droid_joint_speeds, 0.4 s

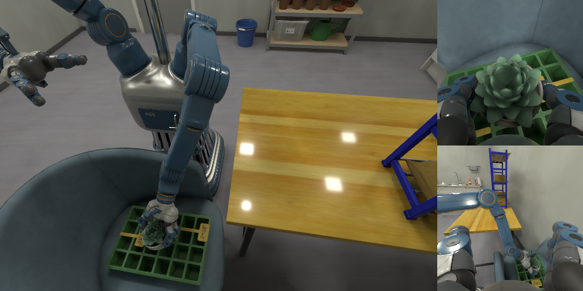R joints 18 17 6 121 71 72 -48, 420 -70 1043, 16 98 -7, 99 -16 -2, 115, tips 0 -72 116, 15 70 117, -15 70 117. L joints 15 75 7 91 -2 -33 55, 625 121 601, 73 -17 -66, -23 -97 0, 74, tips 0 49 116, 15 -48 117, -15 -48 117. Torso joints 58. Camera 768 371 1292, -61 -12 -78, -15 99 -3

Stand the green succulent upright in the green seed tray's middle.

[0.00, 0.00, 0.00, 0.00, 0.00, 0.00, 0.00, 0.00, 0.000, 0.000, 0.000, 0.000, 0.000, 0.000, 0.000, 0.000, 0.000, 0.05, 0.14, 0.01, -0.13, -0.07, -0.01, 0.00, 0.48, 0.000, 0.000, 0.000, 0.000, 0.000, 0.000, 0.000, 0.000, 0.000, 0.000]
